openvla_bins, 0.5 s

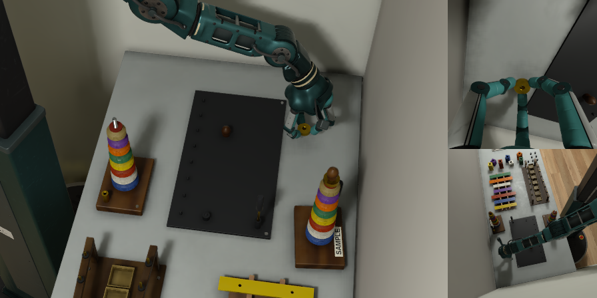R 175 -48 1630, -1 59 81, -96 -23 16, 24, tips 0 -22 152, 18 11 152, -16 9 153. Base. Camera 1332, 1 -59 -81

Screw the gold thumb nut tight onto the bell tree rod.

128 116 112 128 128 128 16 128 128 128 128 128 128 128 128 128 128 128 128
